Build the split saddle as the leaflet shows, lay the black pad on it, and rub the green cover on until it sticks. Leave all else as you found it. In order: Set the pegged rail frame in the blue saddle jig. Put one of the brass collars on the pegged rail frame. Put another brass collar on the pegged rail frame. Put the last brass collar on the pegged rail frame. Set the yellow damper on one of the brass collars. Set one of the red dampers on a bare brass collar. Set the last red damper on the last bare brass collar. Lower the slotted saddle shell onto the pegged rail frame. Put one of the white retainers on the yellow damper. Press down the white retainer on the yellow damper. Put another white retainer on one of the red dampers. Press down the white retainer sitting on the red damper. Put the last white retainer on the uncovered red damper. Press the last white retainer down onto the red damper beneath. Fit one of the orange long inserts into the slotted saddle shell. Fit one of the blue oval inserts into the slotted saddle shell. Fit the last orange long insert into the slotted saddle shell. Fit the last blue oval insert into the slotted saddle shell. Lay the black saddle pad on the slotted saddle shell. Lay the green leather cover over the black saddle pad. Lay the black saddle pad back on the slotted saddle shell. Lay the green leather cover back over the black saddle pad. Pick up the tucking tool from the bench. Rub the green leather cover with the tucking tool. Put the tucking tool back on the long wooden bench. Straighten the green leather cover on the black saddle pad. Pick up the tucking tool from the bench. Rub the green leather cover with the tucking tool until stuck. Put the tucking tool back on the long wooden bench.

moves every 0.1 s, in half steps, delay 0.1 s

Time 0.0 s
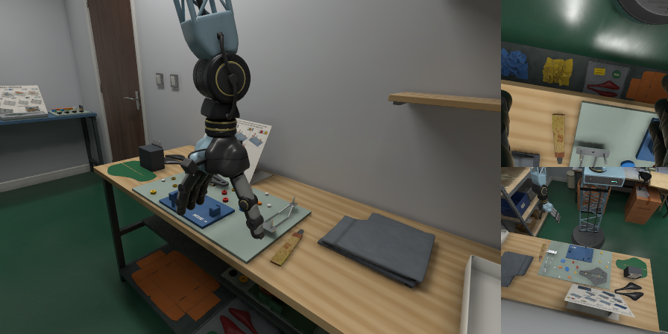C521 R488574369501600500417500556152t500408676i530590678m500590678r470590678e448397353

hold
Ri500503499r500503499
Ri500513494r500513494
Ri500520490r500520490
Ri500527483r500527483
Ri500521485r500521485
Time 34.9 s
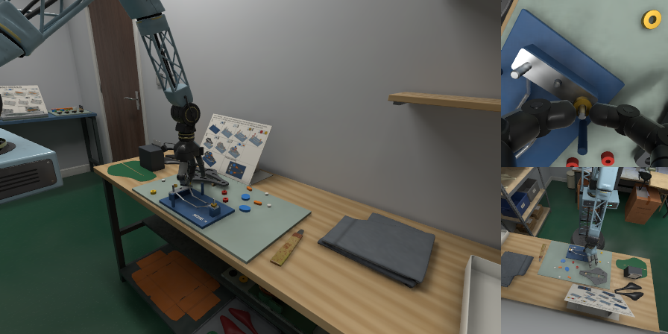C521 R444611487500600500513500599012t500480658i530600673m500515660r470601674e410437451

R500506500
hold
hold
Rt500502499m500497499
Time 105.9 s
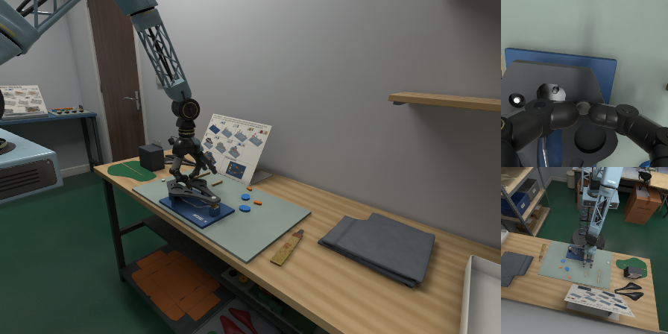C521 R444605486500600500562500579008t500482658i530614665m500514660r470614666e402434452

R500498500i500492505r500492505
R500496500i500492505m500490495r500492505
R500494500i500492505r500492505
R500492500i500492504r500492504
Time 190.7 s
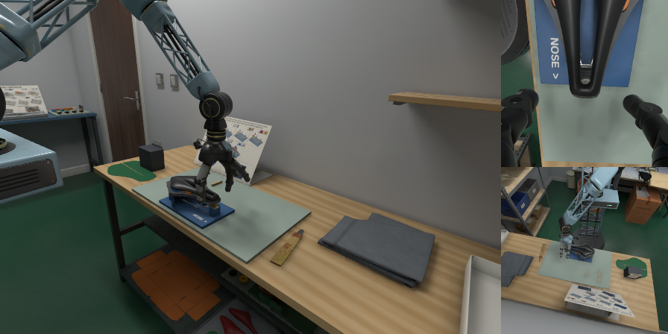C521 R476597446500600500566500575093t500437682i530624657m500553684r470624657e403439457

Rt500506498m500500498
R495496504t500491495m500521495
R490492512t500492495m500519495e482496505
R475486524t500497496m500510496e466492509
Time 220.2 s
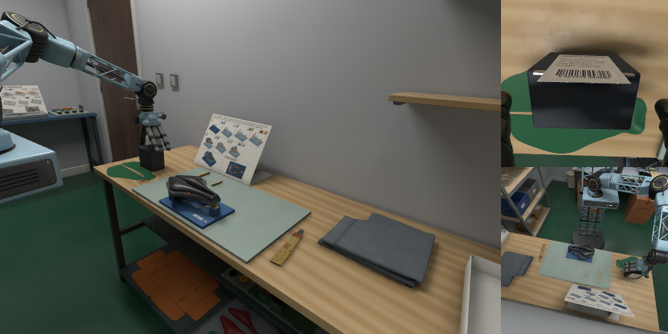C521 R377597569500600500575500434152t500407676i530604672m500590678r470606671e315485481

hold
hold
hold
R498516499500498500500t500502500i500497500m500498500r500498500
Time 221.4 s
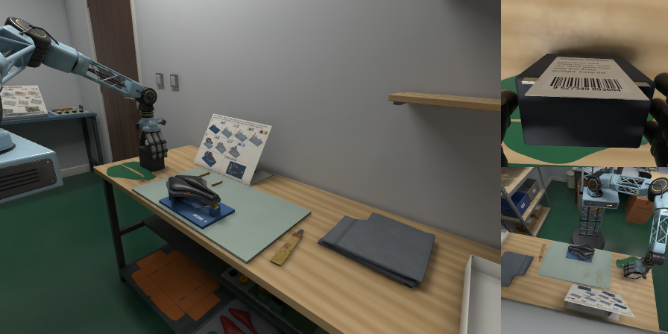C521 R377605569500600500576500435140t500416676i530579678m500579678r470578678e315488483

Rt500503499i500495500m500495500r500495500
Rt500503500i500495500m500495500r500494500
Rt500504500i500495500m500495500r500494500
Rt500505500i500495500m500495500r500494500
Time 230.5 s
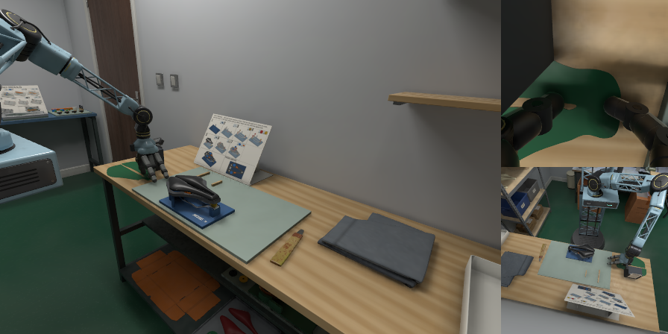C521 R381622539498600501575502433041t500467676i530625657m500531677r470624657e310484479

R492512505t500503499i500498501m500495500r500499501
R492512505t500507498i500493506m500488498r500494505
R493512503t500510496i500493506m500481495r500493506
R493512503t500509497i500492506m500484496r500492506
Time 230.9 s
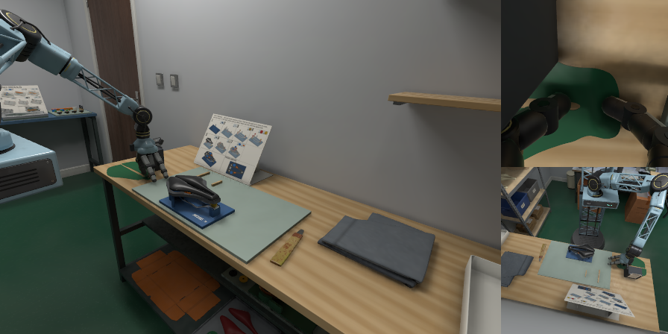C521 R380623540498600501575502434026t500475675i530621660m500524676r470621660e310484479

R496510500t500508498i500492506m500489497r500492506e496508500
Rt500507499i500492506m500494499r500492506e494508498
Rt500507500i500492505m500495500r500492505
R498508499i500492505m500496500r500492505
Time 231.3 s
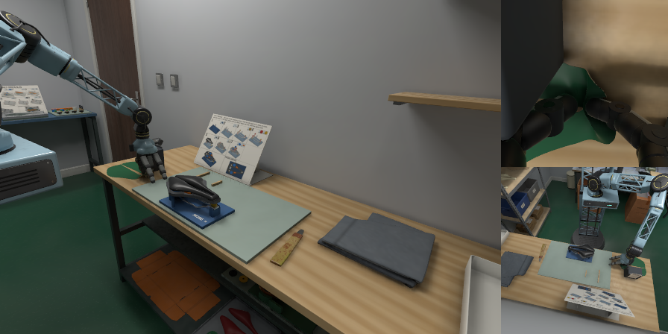C521 R379623541498600502575502434005t500482673i530616664m500510673r470615665e309485479

Rt500506500i500492505r500492505
Rt500504500i500492505m500500501r500492505
Ri500492505r500492505
Rt500501500i500492505m500503502r500492505
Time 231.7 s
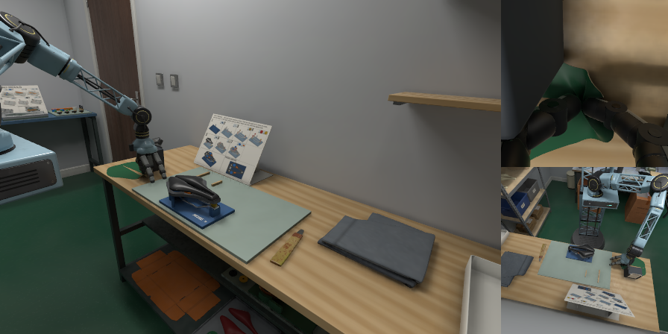C521 R379623541499600501575502434001t500484673i530612666m500508673r470612667e309486479

Rt500501501i500492505m500504503r500492505
Rt500500501m500505502
Rt500500501i500495504m500504502r500494504
Ri500498502m500504501r500499501
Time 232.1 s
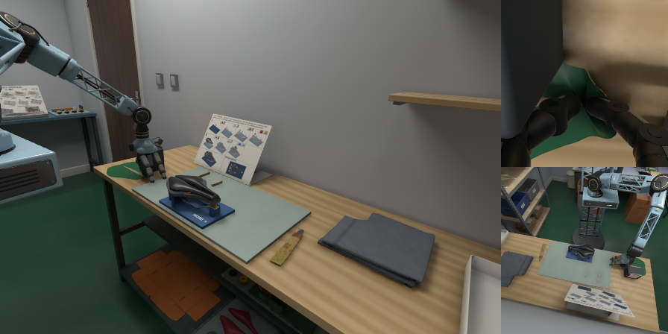C521 R379623541499600501575501434005t500484674i530611667m500512676r470610668e309486479

Rt500499501i500501499m500503501r500502499
Ri500503498m500503501r500504498
Ri500505497r500505497
Ri500505496r500505496
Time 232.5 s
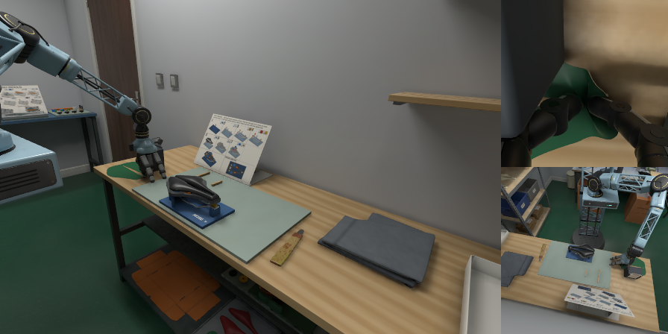C521 R379623541499600501575502434006t500485674i530614666m500514676r470614666e309485479

Ri500504497m500503502r500504496
Ri500504496r500504497
Ri500506495r500503497
Ri500506495
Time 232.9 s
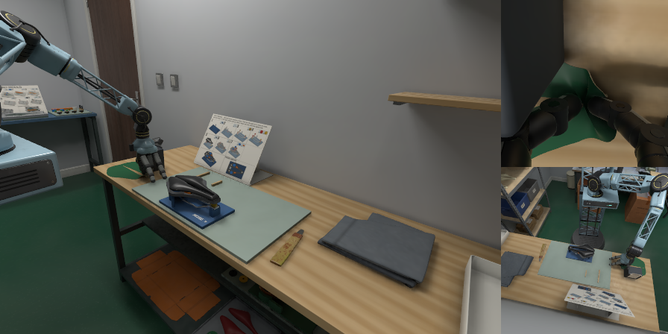C521 R379623541498600502575503434006t500484674i530616664m500514676r470620661e310485479

Ri500506495r500502498
Rt500501500i500504497m500498500r500504496
R498510496t500505499i500499501m500493498r500502498
Rt500509497i500494505m500487495r500497502
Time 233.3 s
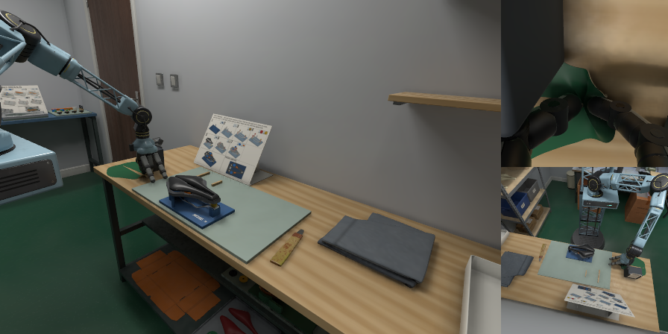C521 R379623541498600502575503434005t500485674i530621660m500513676r470617663e310485479

R499508497i500492507r500495503
Rt500508497i500491507m500491496r500495504
Rt500508498i500493505m500492497r500495504
Ri500493505r500495503
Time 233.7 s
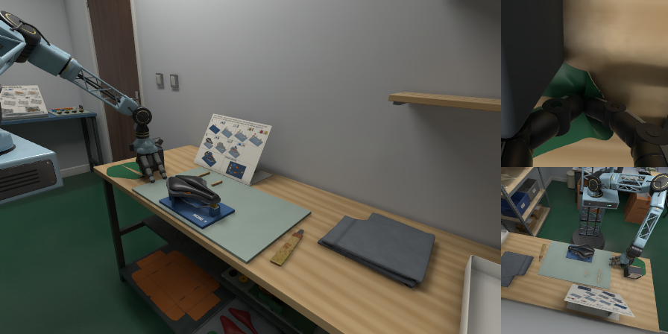C521 R379623541498600501575502434000t500487674i530615665m500507674r470613667e309485479

Rm500492497r500495503
R499508497t500508497i500494504m500491496
Rr500492505
R499506497t500509497r500492505
Ri500494504r500492505
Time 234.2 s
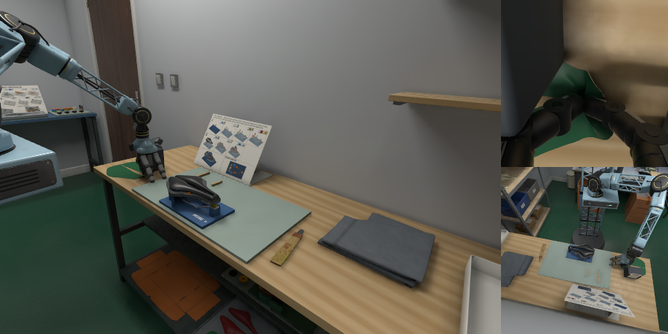C521 R379623541499600501575501434000t500488674i530612668m500507675r470610668e309485479

Ri500494504m500491496r500492505
R498506499r500492505
R498504499i500494504r500492505
R498502499m500490496r500492505
R498502499
Rt500508497
hold
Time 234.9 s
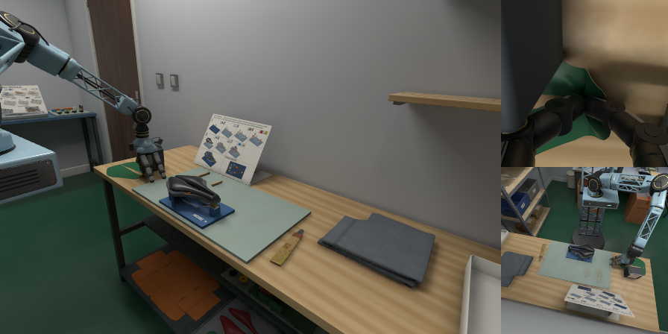C521 R379622540499600500575501434000t500489674i530609669m500507675r470608670e309485479

hold
R497500501t500509497
R497498501
R498494499
R500492500t500509496m500488495
R500488500
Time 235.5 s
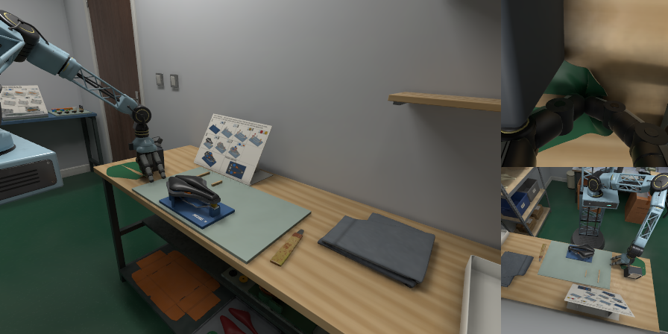C521 R379621541498600501575502434000t500490675i530607671m500508675r470604672e309484478

R501488498502500501500r500498501
R501492498r500498501
R500496500i500499500
Rt500501501i500519485m500502503r500523483
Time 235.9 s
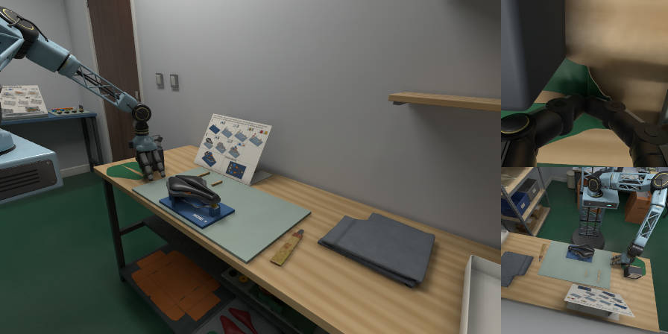C521 R379619540498600502575503434000t500490675i530606672m500508676r470601674e309482478

Rt500503501m500500503r500524483
Rm500499502
R498492499t500502499m500497499
R496478495t500504498i500496503m500494497r500498502e491488492
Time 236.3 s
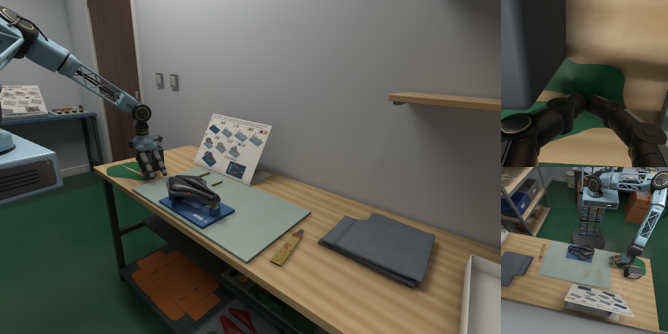C521 R379619541498600502575503434000t500490677i530624658m500510679r470624658e309481478

R495476492i500494505m500494498r500496503e489488491
Rt500505498i500494505m500494498r500495504
Ri500494505r500496503
Ri500494505r500493505
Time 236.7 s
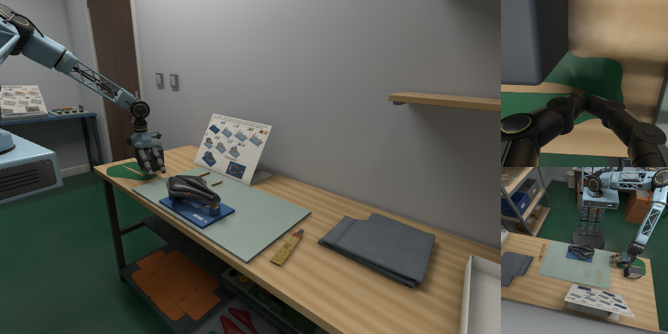C521 R378616540498600502575503434000t500489676i530618662m500509678r470619661e308480476

R500500500t500504498i500494504m500495498r500493505
R496492495r500494505
R488478485i500497502r500496503
R486472481m500496498
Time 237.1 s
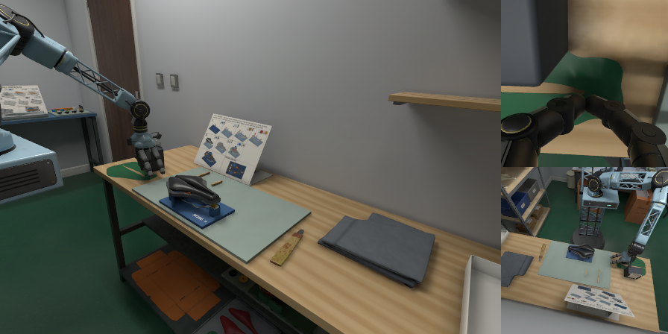C521 R378615539498600502575503434000t500490676i530611667m500509678r470613667e307478475

R489484491t500503498r500500499
Rr500499500
hold
R501498498
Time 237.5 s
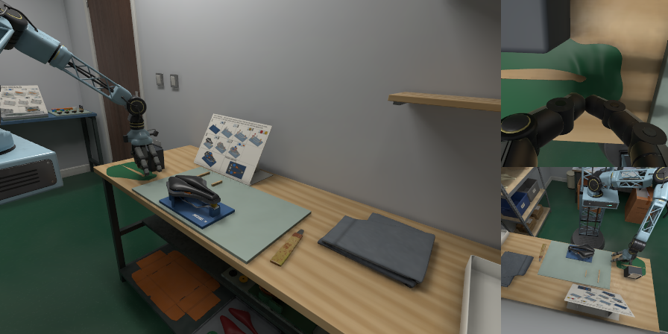C521 R376612537498600502575503434000t500489676i530611668m500509678r470610668e306476474

R501498498t500500501i500499500m500499500
Rt500482507i500495503m500517506r500495503
Rt500454509i500488506m500548508r500488507
Rt500436504i500484509m500572502r500483509
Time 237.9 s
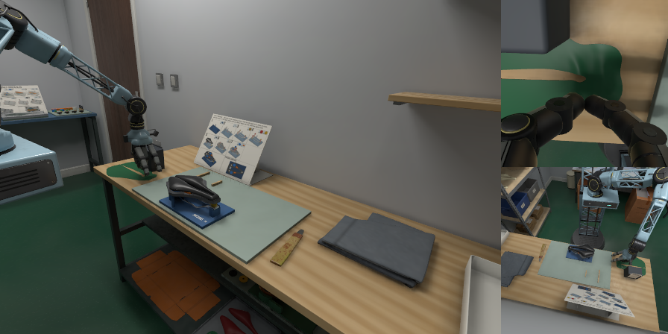C521 R376612537498600502575503434014t500481680i530607669m500518682r470607669e306476474

Rt500439496i500485507m500555497r500485507
Rm500531494r500491504
Rt500475492m500518494
Rt500486495
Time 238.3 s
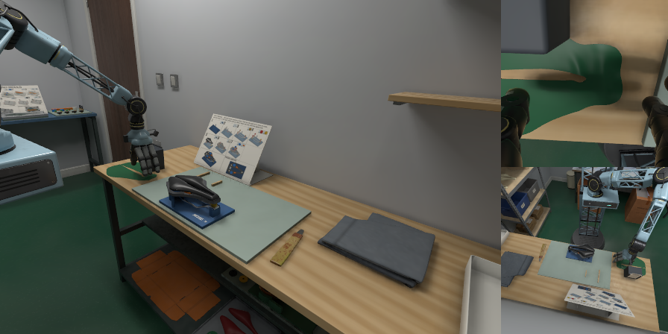C521 R376612537498600502575503434142t500417680i530591677m500582682r470591677e306476474

Rm500507497
R487500501t500500498i500496500m500498498r500496500
R457500504t500506499i500492500m500493499r500492500e472502485
R428498509t500509499i500490500m500491499r500490500e454504476
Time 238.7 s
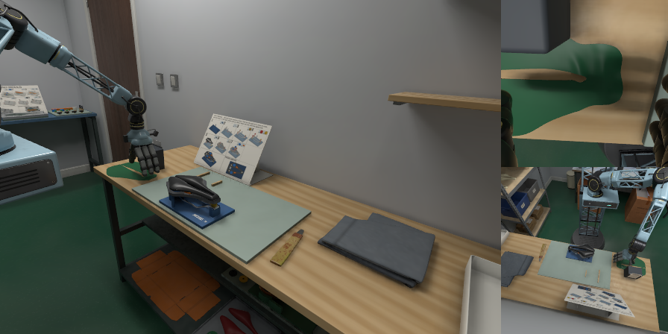C521 R374612537498600502575503434152t500410677i530588678m500588678r470588678e303476473

R404498513t500510499i500490500m500491500r500490500e444506469
R398498518500498500500t500509499i500490500m500490500r500490500e445504467
R400500527500496500500t500508500i500490500m500490500r500490500e452510472
R417500530500488500500t500507500i500490500m500489500r500490500e467512481
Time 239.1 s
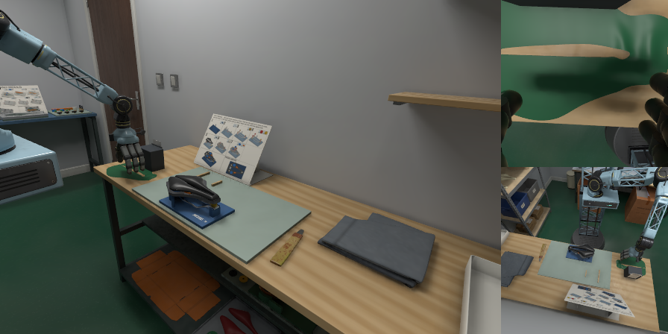C521 R354611541498600502575503434130t500422676i530574678m500575678r470574678e292477466

R445502524500476500500t500507500i500489500m500489500r500489500
R465500518502466501500t500507499i500489500m500489500r500489500
R474500519501462503500t500507499i500489500m500489500r500489500
R474500519499462502500t500508500i500489500m500489500r500489500
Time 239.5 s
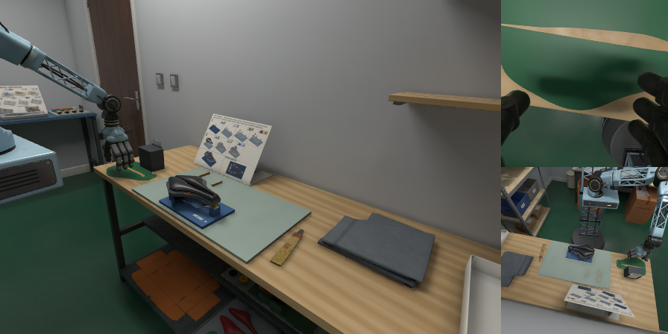C521 R342612546498600502587503450109t500430676i530561678m500562678r470561678e291478465

R475500520500464500500t500509500i500489500m500489500r500489500e501504503
R474500519502464501500t500510500i500488500m500489500r500489500e499506502
R474500522502464501500t500510500i500488500m500489500r500488500
R477502521500464500500t500510500i500488500m500488500r500488500
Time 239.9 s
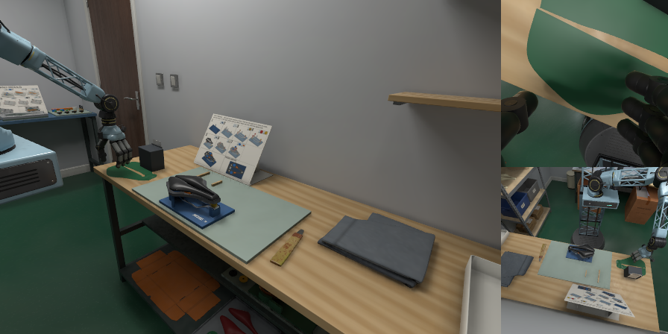C521 R336612550497600501597503476086t500439676i530547678m500548678r470548678e291479466

R477500521500464500500t500510500i500489500m500488500r500488500
R477500521500466500500t500510500i500495500m500489500r500495500
R479500522502466501500t500511500i500495500m500495500r500495500
R479502522501466503500t500511500i500496500m500496500r500496500e506510509
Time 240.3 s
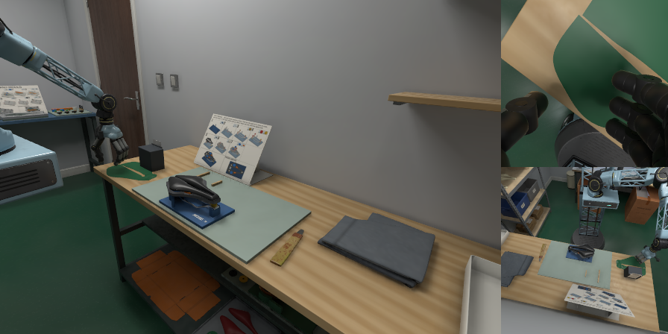C521 R331612555498600500600502502061t500450676i530536678m500535678r470536678e293479467

R481502523499466502500t500512500
R481502526500466500500t500502500
R486502526502466501500t500509498i500494499m500494499r500494499
R493502526502466501500t500502500i500499500m500500501r500499500
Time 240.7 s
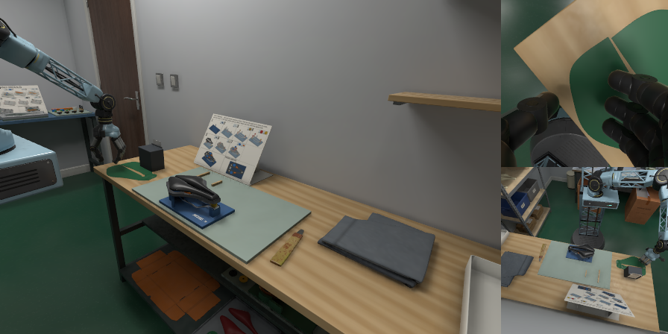C521 R327613561497600499596503528049t500460676i530533678m500532678r470533678e294482470

R499504528500466500500m500501500
R503504528500468500500t500502500i500502500r500502500
R509504527500468500500t500503500i500502500r500502500e520516517
R517504522502468501500e522514518
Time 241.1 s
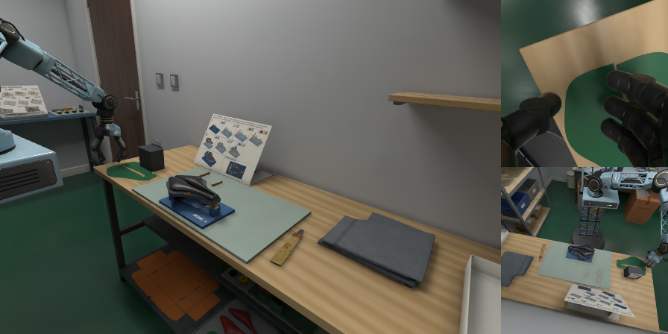C521 R327613567498600498586503551045t500463676i530532678m500532678r470532678e299485474

R519506519502468501500
R523504517500468500500
R525502513500470500500
R525504513501470503500
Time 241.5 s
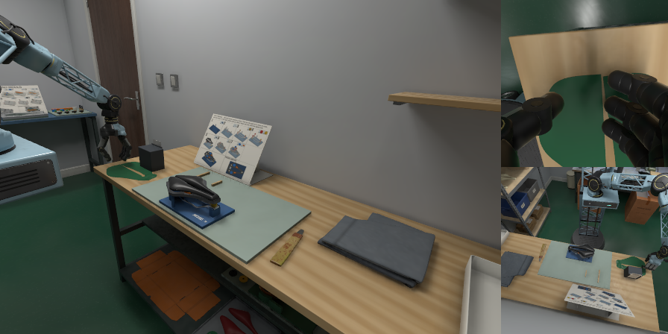C521 R331614571498600498571503571043t500465676i530533678m500532678r470533678e304487477

R526504512500470500500
R526502512500470500500
R523502512500470500500e520506510
R524502511502470501500e519506512
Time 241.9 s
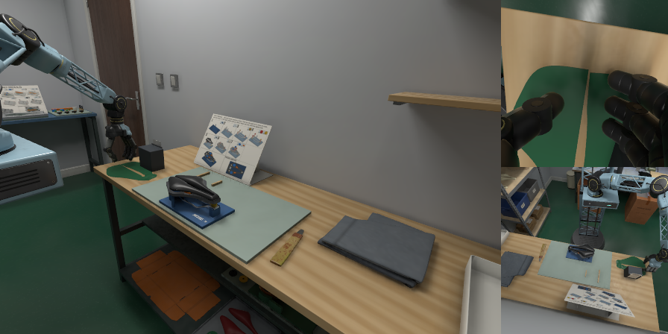C521 R337615573499600497553503585043t500465676i530533678m500532678r470533678e310488480

R524504511500472500500
R524504511500472500500
R524504511500472500500
R526504512500476500500
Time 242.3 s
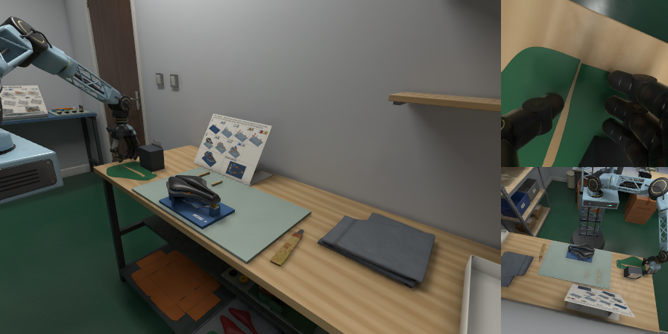C521 R342616576499600497533503594043t500465676i530533678m500532678r470533678e314489482

R526504512500482500500
R522504509500490500500
R514502504
hold
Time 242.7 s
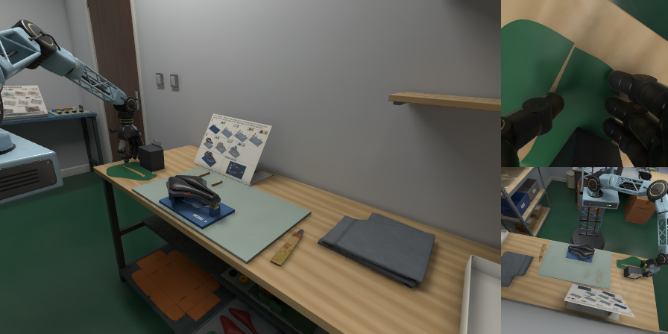C521 R347617578500600497522503597043t500465676i530533678m500532678r470533678e318490484

hold
R504508500503500499500
R510516504504500500500
R508520503
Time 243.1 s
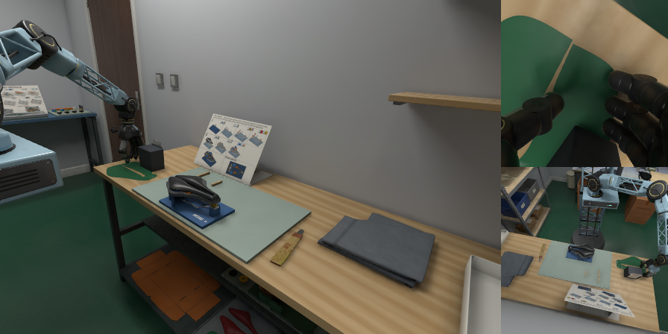C521 R348618578500600498522502597043t500465676i530533678m500532678r470533678e319490484

R503518499
R501518498
R500516500
Re494512501
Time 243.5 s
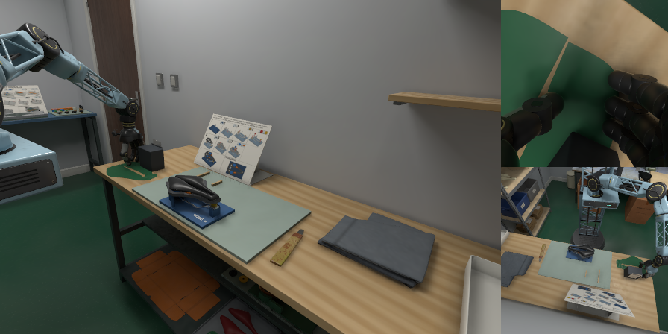C521 R348622578500600499522501597043t500465676i530532678m500532678r470532678e319492485

R501508498
Ri500501501m500502501r500501501
hold
Rt500501500i500500501m500500501r500500501
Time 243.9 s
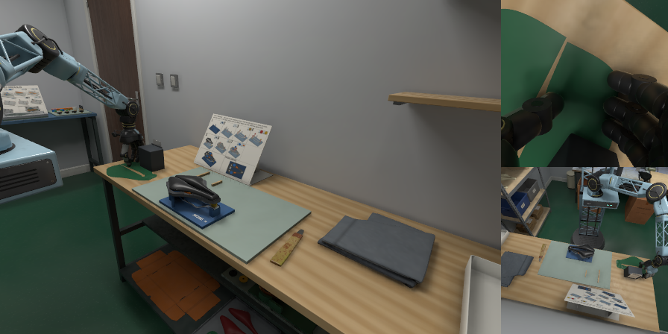C521 R348622579500600499522501598042t500465676i530532678m500531677r470531677e318493485

Rt500505501i500496501m500497501r500496501
R499510497t500508500i500493500m500493500r500493500
Rt500511500i500490500m500490500r500490500
Rt500506500i500494500m500495500r500495500
